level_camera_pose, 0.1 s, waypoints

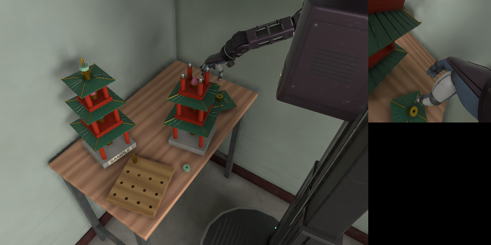R 111 719 915, 0 100 -1, -89 0 45, 50, tips 12 8 104, 20 71 105, 5 71 105, -8 34 56, -18 33 50. Base. Camera 1703, 0 74 68, 100 0 0
R528680479500600499411500545050t500500500i500500500m500500500r500500500l500500500 B500500500

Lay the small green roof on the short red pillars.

R541707491501600500427501569050t500501500l500501499
